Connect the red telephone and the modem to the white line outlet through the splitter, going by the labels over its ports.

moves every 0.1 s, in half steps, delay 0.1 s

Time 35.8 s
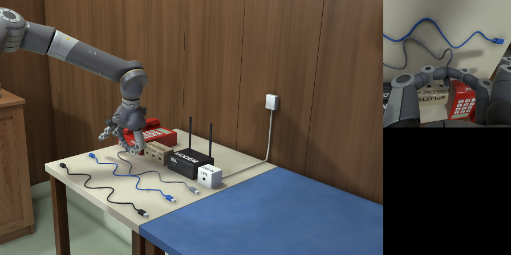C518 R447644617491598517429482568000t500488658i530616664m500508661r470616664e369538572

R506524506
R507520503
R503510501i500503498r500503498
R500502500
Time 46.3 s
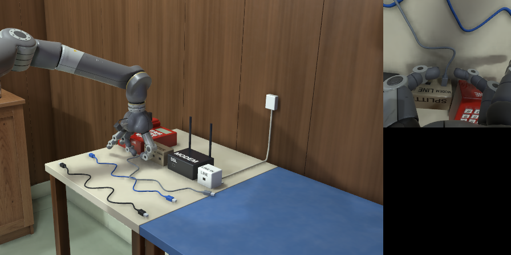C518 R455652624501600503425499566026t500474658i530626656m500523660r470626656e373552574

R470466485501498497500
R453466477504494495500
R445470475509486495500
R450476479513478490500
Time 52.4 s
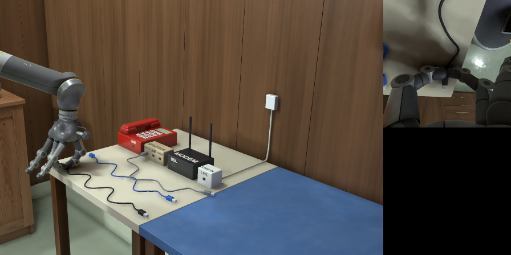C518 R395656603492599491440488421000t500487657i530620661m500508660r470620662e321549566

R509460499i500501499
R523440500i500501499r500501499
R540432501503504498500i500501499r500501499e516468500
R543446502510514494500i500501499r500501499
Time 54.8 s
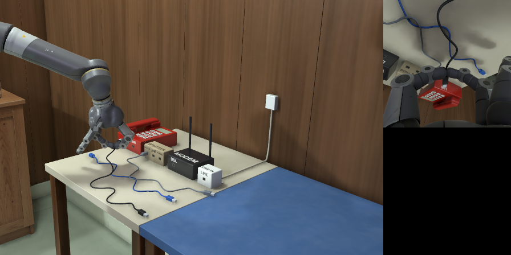C518 R438638607513595528403506524000t500487658i530618663m500508661r470615665e339534569

R534510505496530521500e565504510
R534514505496530521500
R532516506496528521500
R532516506494528520500
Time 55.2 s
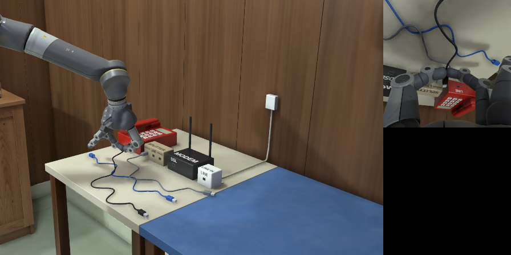C518 R445641609504597524412493546000t500487658i530618663m500508661r470615665e354535571

R531518505494526520500
R527520507494524518500
R523520507495520515500
R519522507497512511500
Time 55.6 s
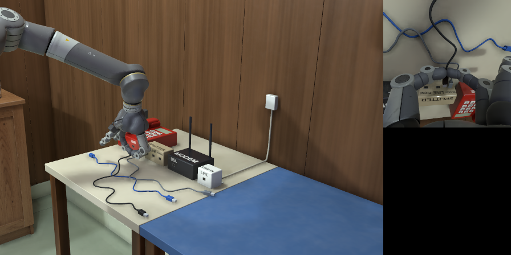C518 R452645610494598519425483564000t500487658i530618663m500508661r470615665e369538571

R519524507499506505500
R513522506
R509516506r500504497
R505508501i500501499r500503497
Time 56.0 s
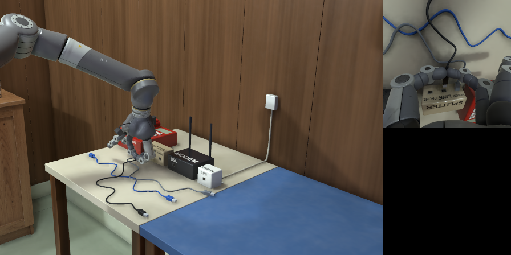C518 R455650612490598517430480569000t500487658i530618663m500508661r470615665e377542572

R503502501
Rr500501499
Ri500502499r500496503
R501500502r500495504
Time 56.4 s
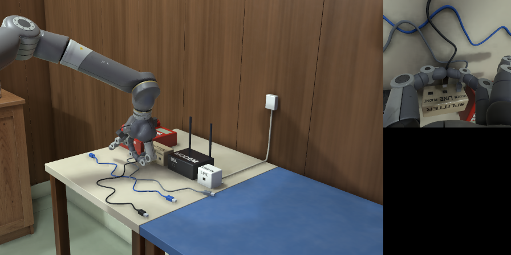C518 R456651612490598518430480569000t500487658i530616665m500508661r470618663e377543572

R506500510500500496500
R510500517498500492500i500499500
R512498516i500498502
R513498511i500496503
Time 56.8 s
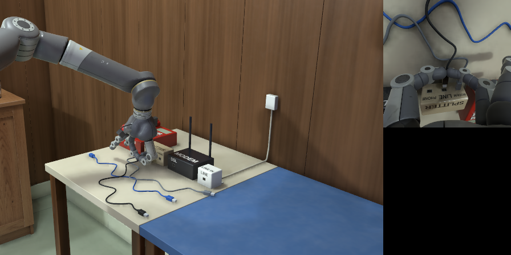C518 R457651614493598517429483569000t500487658i530617663m500508661r470613666e377544572

R514500508i500497502
R511500510i500501499
hold
Ri500508494
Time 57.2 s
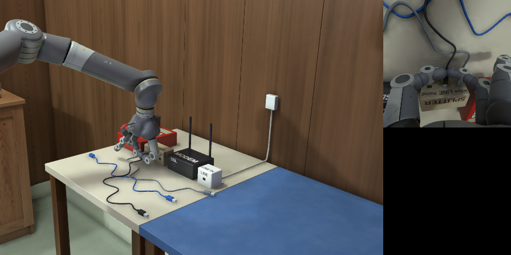C518 R460651616493598516429484569000t500487658i530610669m500508661r470613666e379546572

R504498502m500493496
Rt500504498i500504497
Rm500492495
R505498504500498500500t500505498m500491495
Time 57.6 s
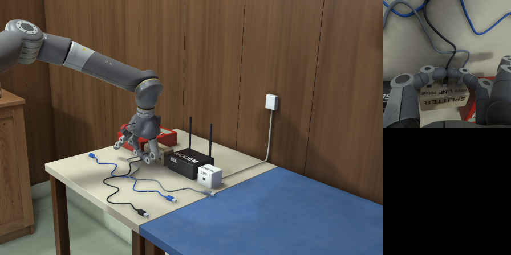C518 R460651616493598516429484569000t500487658i530616665m500508661r470613666e379546572

R506498506499494498500t500505497m500490494
R506498506499494498500t500506497r500499500
R506496506500496500500m500489493
R509496506502496499500i500499500m500488493r500498501
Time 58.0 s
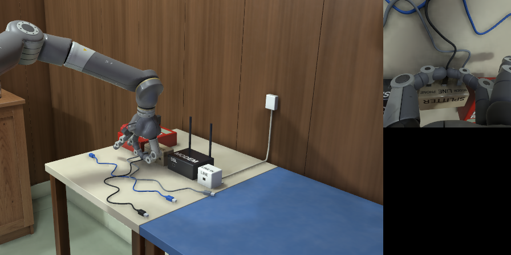C518 R460651617493599515427485567000t500487658i530617663m500508661r470612667e380546572

R510496508502494499500t500507496i500499501m500487492
R512496512t500508496i500499501r500498502
R515496514i500496503m500486491r500498502
R519498516t500509495i500498501m500485491r500497502
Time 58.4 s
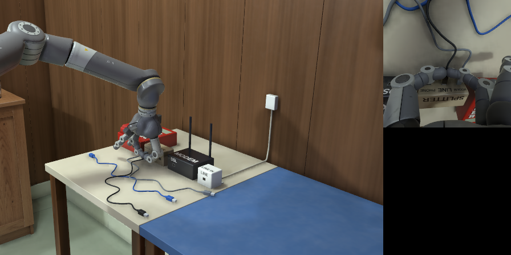C518 R461651617493599515425484564000t500487658i530617664m500508661r470611668e381547572

R519496516m500484490r500498501
Rt500510494i500498501
Ri500494504m500483489r500498501
R511496510e501506502
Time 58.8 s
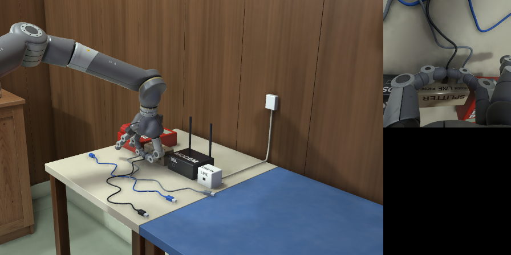C518 R462651618492599515425484564000t500487658i530614666m500508660r470608670e383547571

R504496507t500511493i500494504m500481488r500497502
R499498503
R496500498t500512492i500496502m500480487r500497502
R496502498
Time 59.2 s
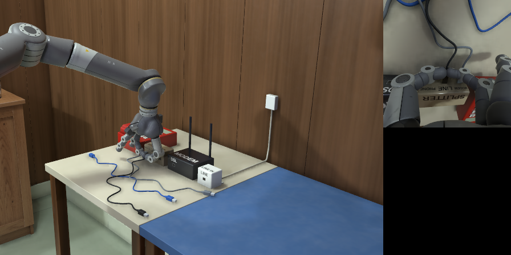C518 R462651618493599516425484564000t500487658i530607670m500508660r470605671e381548572

R495502496t500513492i500496502m500479486r500497501
Rt500514491i500495502m500478485r500497501
Rr500497501
Rt500515490i500497502m500477484r500498501
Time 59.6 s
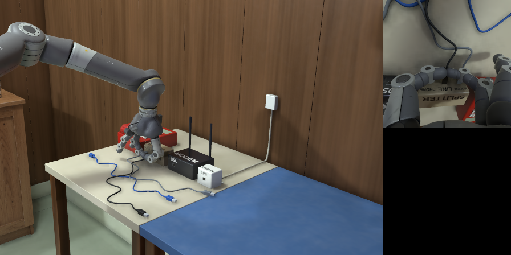C518 R462651618493598516425484564000t500487658i530602673m500507660r470601673e381547572

Rm500476483r500498501
Ri500499501m500477483
Rt500509493i500505497m500485489r500505497
Rt500497499i500516490m500502496r500517490
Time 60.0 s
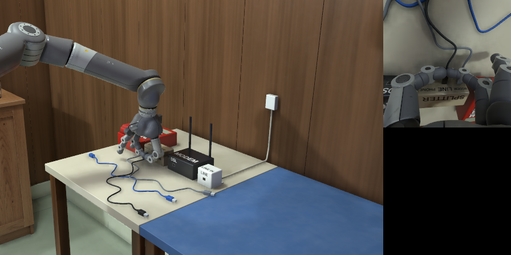C518 R461651618493598516425484564000t500487658i530599674m500507661r470599674e381547572

Rt500489499i500516490m500514499r500520488
Rt500487500i500516489m500517500r500516489
Ri500513490r500511491
Rt500495500m500506501
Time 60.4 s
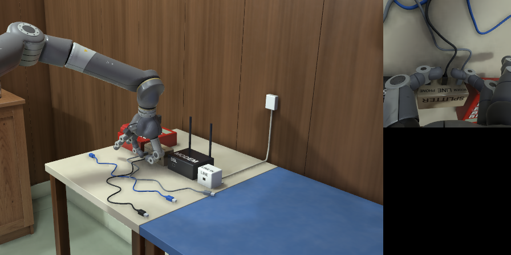C518 R461651617493598516425484564019t500477658i530618662m500520659r470620661e381547572

Rt500499500
R500496500
R493482500
R484466496499498498500
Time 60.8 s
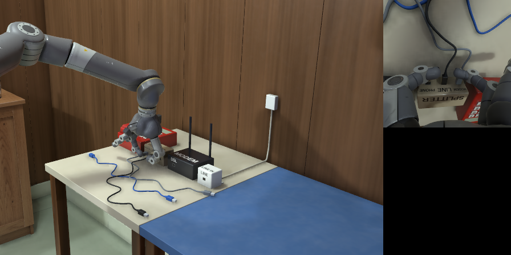C518 R461650617493599516425484564025t500475658i530625657m500523660r470625657e380547572

R467456496501496497500
R455456499503492493500
R457466503507484484500
R462478502510480478500
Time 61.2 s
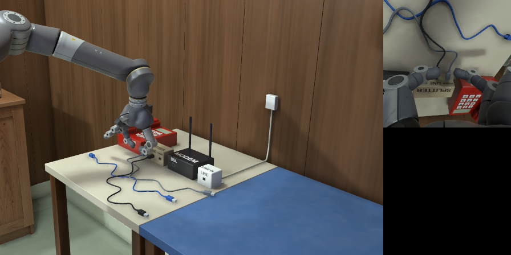C518 R453641617496598518421486560025t500475658i530625657m500523660r470625657e371539572

R466484502510478478500
R467486504509476476500e419498498
R467488504509476476500
R464490503507474477500
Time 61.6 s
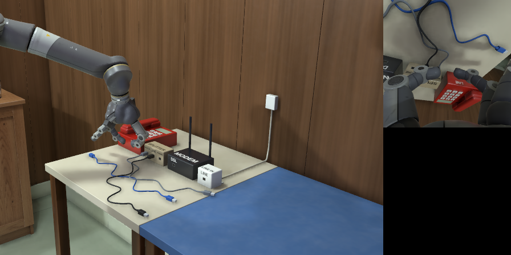C518 R446638618510596526410498544025t500475658i530625657m500523660r470625657e353536571

R467490504504472479500
R465492505502470480500
R463494504499470487500
R461494505497468490500
